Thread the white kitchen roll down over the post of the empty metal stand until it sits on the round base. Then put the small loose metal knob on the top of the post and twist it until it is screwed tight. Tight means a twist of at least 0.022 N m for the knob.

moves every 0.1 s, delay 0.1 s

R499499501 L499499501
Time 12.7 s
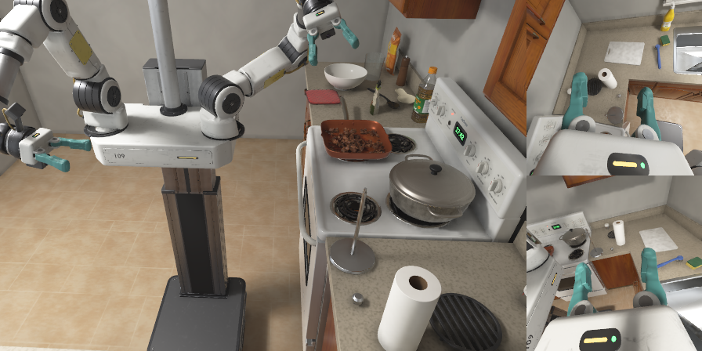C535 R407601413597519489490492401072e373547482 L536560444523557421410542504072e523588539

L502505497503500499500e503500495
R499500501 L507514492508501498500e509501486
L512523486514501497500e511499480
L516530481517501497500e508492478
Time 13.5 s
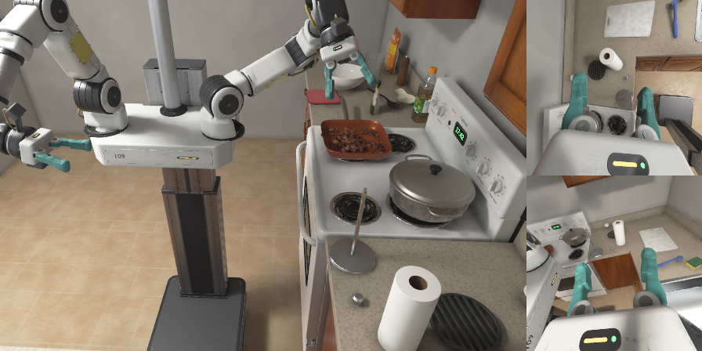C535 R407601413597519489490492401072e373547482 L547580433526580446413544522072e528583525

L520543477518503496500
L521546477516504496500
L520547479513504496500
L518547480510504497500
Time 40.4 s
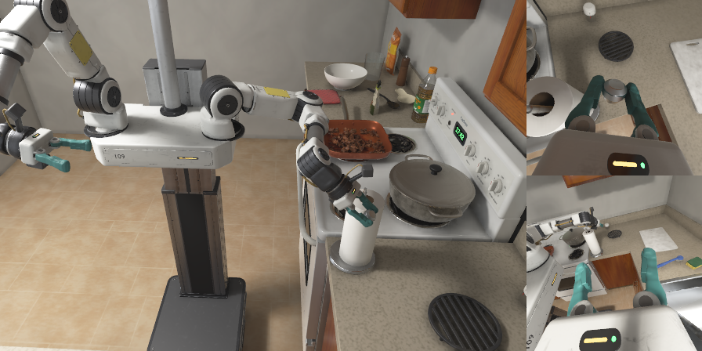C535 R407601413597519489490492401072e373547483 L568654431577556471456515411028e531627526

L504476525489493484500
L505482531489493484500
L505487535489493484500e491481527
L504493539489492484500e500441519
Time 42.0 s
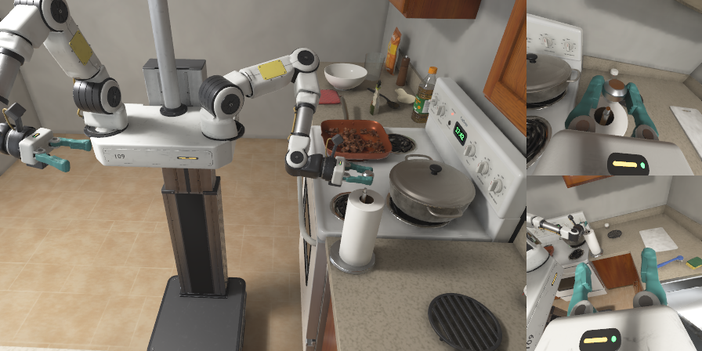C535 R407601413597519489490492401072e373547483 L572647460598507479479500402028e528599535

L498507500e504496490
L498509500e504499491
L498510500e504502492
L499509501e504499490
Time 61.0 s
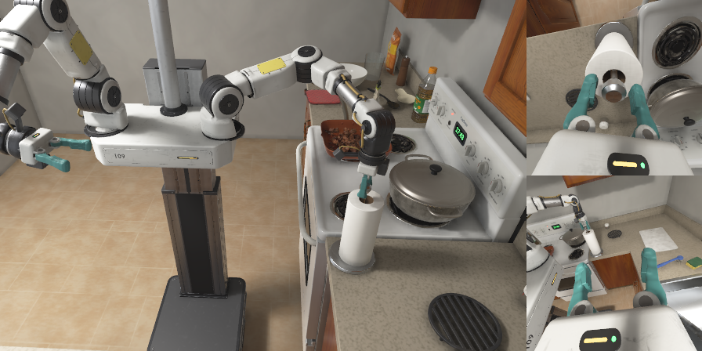C535 R407601413597519489490492401072e373547482 L570659460500600500529500596045e531593527

L499498501500446500500
L499499501500446500500
L499499501500446500500
L499499501500446499500e499494497
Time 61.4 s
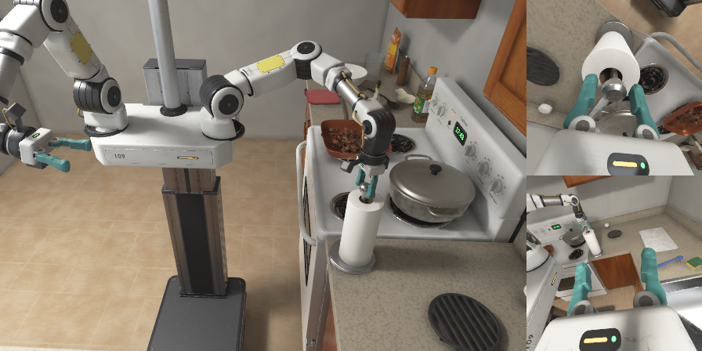C535 R407601413597519489490492401072e373547482 L570659460499600500455500589045e530590526

L498498501500446499500
L498499501500446500500
L499499501499446500500
L499499501500446500500
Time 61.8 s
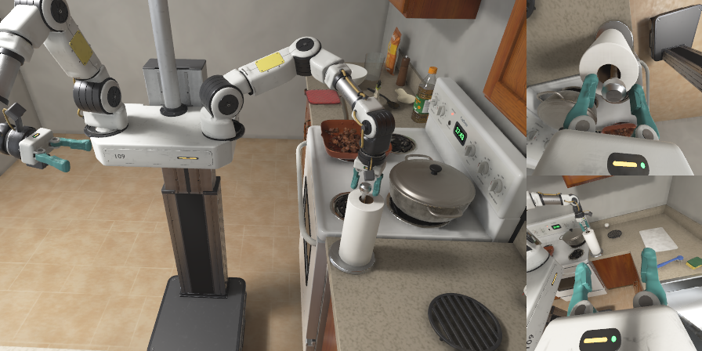C535 R407601413597519489490492401072e373547482 L570659460500600500406500535045e529586525

L499499501500446500500
L499498500500446500500
L499498500500447500500
L499498501500446500500
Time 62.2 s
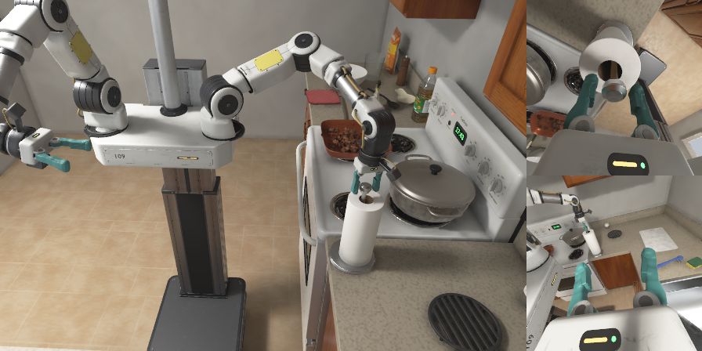C535 R407601413597519489490492401072e373547482 L570659460500600500408500461045e528582522

L499499502500446499500e497492496
L499499501500446500500
L499499500500446500500
L499499501500447500500
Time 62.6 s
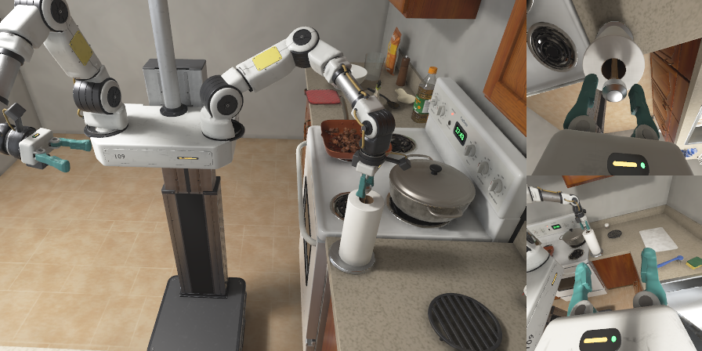C535 R407601413597519489490492401072e373547483 L570659460500600500460500408045e527579520

L499499501500458500500
L498498501500478500500
L498499501500493500500
L499499501
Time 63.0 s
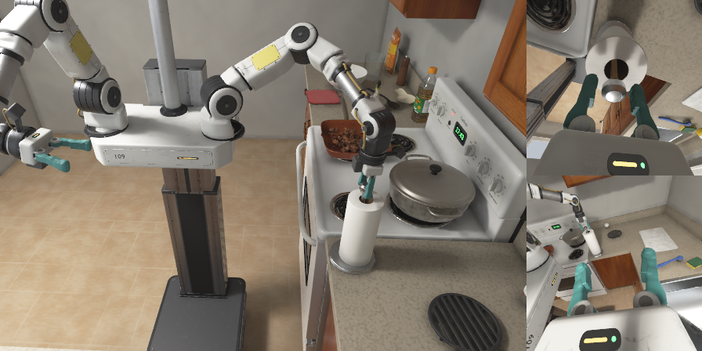C535 R407601413597519489490492401072e373547483 L570659460500600500506500400045e526576518

L499499501500500500460
L499499501500501500460
L499499501500501499460
hold
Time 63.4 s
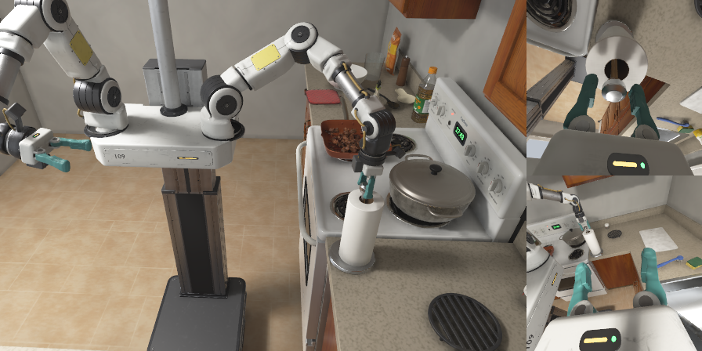C535 R407601413597519489490492401072e373547483 L570659460500600500506500400033e526576518

L499498501500500500467
hold
L499498501500511500500
L499498501500531500500
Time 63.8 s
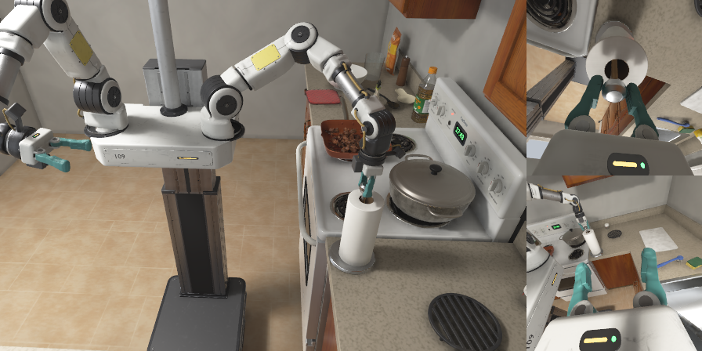C535 R407601413597519489490492401072e373547483 L570659460500600500496500400031e526576518

L499498501500547500500
L499498501500553500500
L499498501499553500500
L499498501499554500500
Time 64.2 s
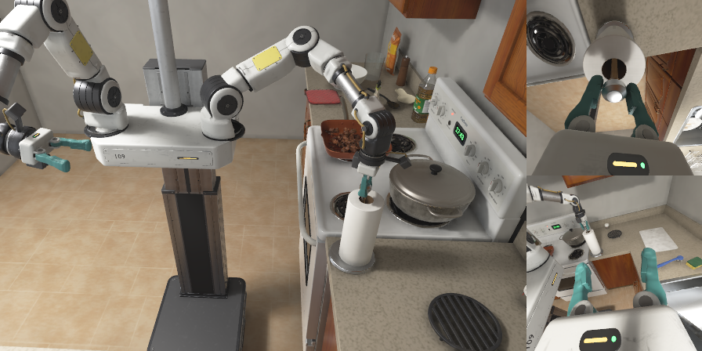C535 R407601413597519489490492401072e373547483 L570659460500600500437500422031e527580521

L498498501500554500500
L499498501500554500500
L499498501499553500500e504514507
L498499501499553500500
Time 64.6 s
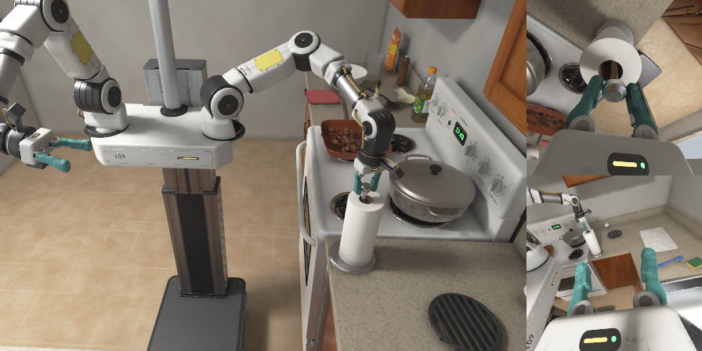C535 R407601413597519489490492401072e373547483 L570659460500600500400500495031e529584524

L498499500500554500500
L499498501500554500500
L499498501500554500500
L498499501500554500500
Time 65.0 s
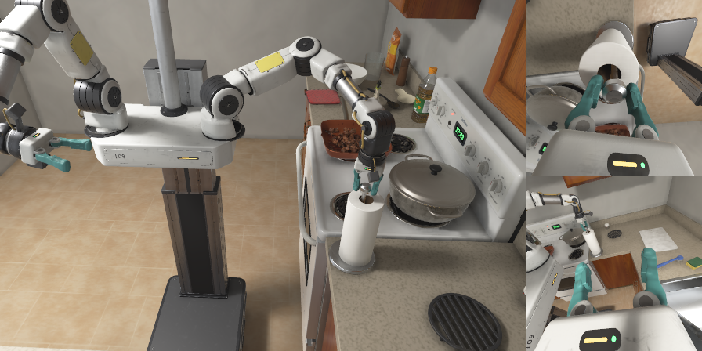C535 R407601413597519489490492401072e373547483 L570659460500600500418500558031e530588526

L498499501500554500500
L498499501500555500500
L498499501500554500500
L498499501500554500500
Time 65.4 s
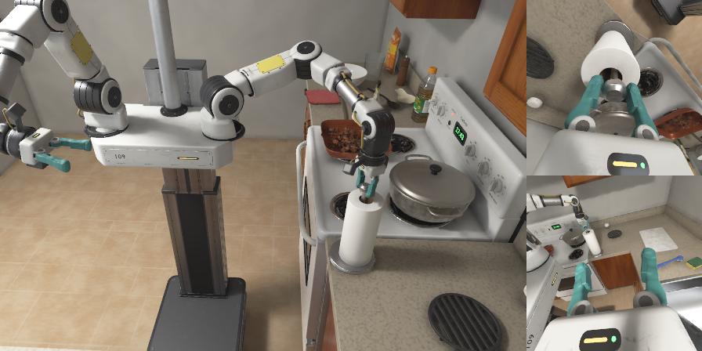C535 R407601413597519489490492401072e373547483 L570659460500600500480500598031e530592527

L498499501500554500500
L498500501500554500500
L498500501500543500500
L499500501500524500500
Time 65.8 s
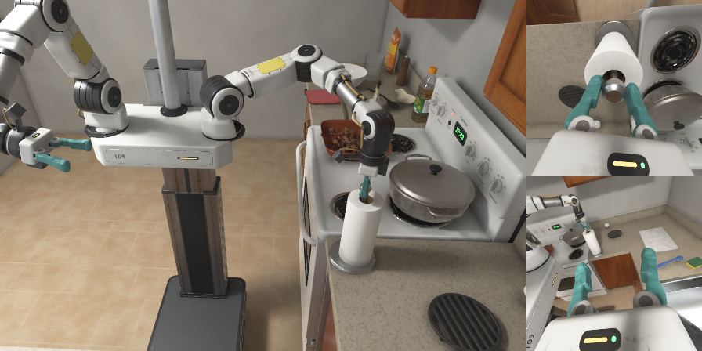C535 R407601413597519489490492401072e373547483 L569659460500600500548500588030e531594528

hold
hold
hold
L500499500500501500527
hold
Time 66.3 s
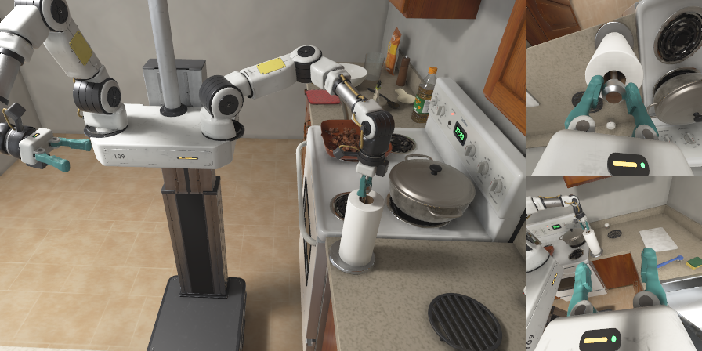C535 R407601413597519489490492401072e373547483 L570659460500600500553500585030e531594527

hold
L499499500500500500500
hold
hold
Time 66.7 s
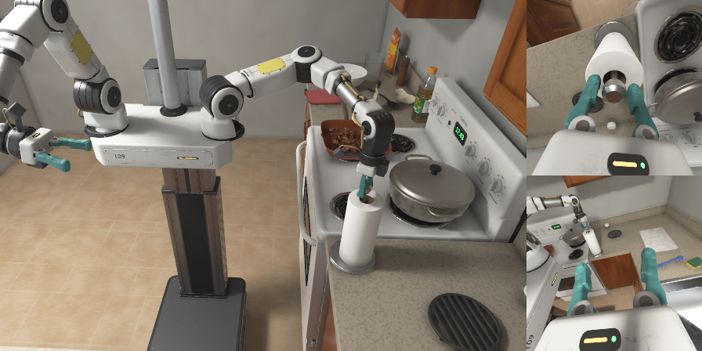C535 R407601413597519489490492401072e373547483 L570660460500600500553500585057e531594527

hold
hold
Le501508503
Le502515504
Le502520505
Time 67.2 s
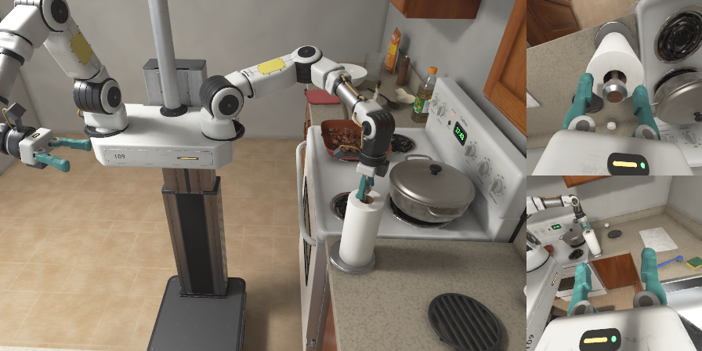C535 R407601413597519489490492401072e373547482 L570659460500600500553500585057e531597528

L498495501
L497486501
L493476503500500499500e496492506
L489468505498500497500e493489512
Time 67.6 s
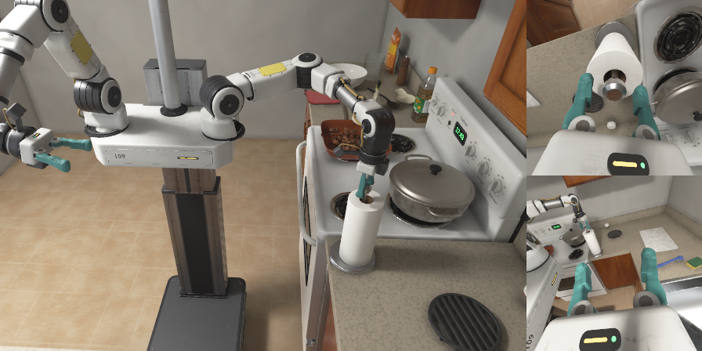C535 R407601413597519489490492401072e373547483 L569655460500600500553500585057e531598530

L485468507497500494500
L482475507497501493500e492509520
L482481507497501492500e498550517
Re500500501 L484482508495500490500e499574510
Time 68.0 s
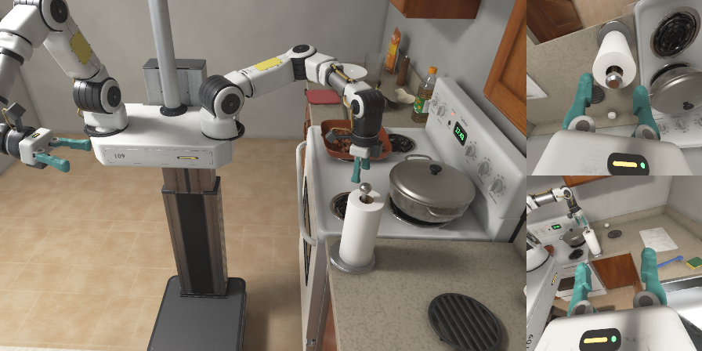C535 R407601413597519489490492401072e373547483 L563645462508600496554499584057e528604537

L482480510494499488500e495576502
L478479512494499487500e491564497
L478481510495499488500e491547496
L483485507496499490500e494526496
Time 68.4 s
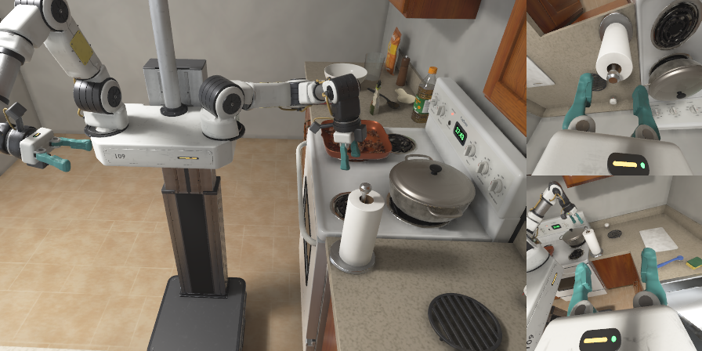C535 R407601413597519489490492401072e373547483 L555636466527596487553496585057e525629538

L491492503e498511497
hold
hold
hold
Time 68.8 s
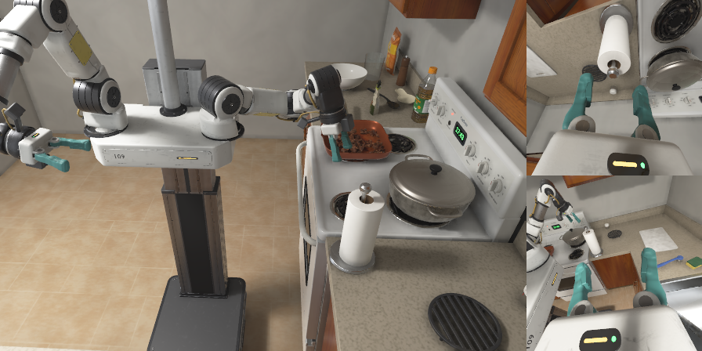C535 R407601413597519489490492401072e373547483 L553634467531594486552495585057e524632537

hold
hold
hold
hold
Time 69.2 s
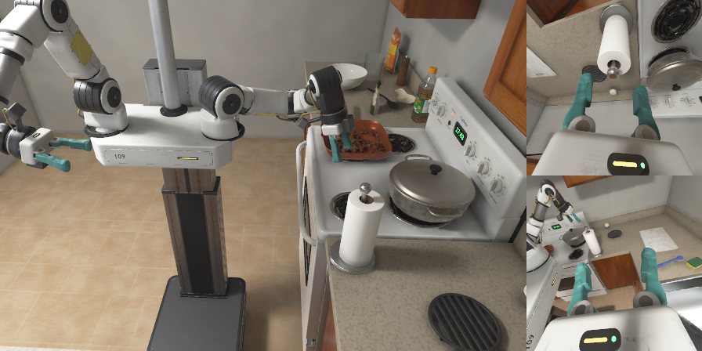C535 R407601413597519489490492401072e373547483 L553634467531594486553495585057e524632537

hold
hold
hold
hold
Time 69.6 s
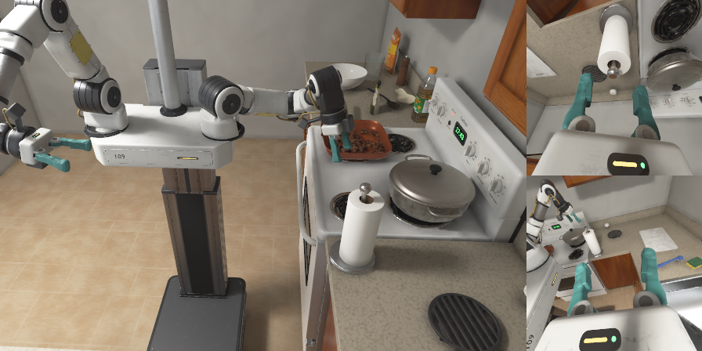C535 R407601413597519489490492401072e373547483 L553634467531594486553495585057e524632537

hold
hold
hold
hold
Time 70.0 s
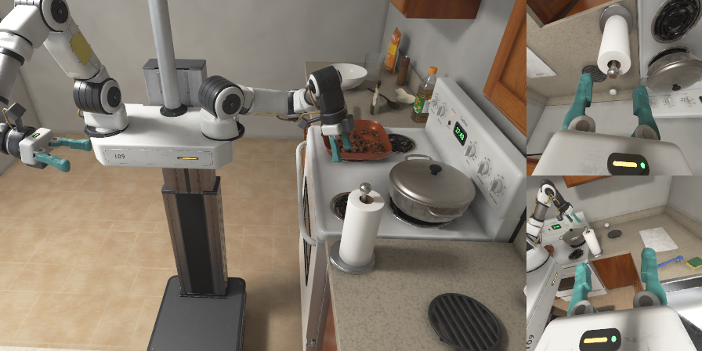C535 R407601413597519489490492401072e373547483 L553634467531594486553495585057e524632537

done
